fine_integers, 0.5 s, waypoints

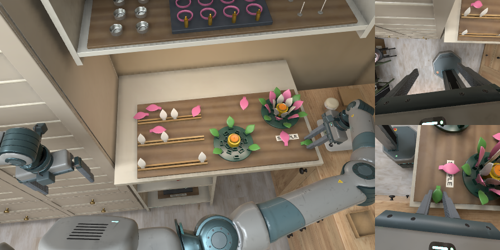R 377 -783 27, 9 37 -92, 97 -25 0, 33. L 343 139 322, 0 0 -100, 0 -100 0, 128. Base. Camera -17 -174 1120, 50 -10 -86, -26 -97 -4
37656,-78279,2654,-22655,-17543,-4468,3289,34343,13882,32219,-31402,-13,25,12800,0,0,0

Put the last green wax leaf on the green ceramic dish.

37889,-70792,7549,-25032,-13772,-2087,3100,34322,13895,32226,-31412,-14,32,12800,-1,-7,3
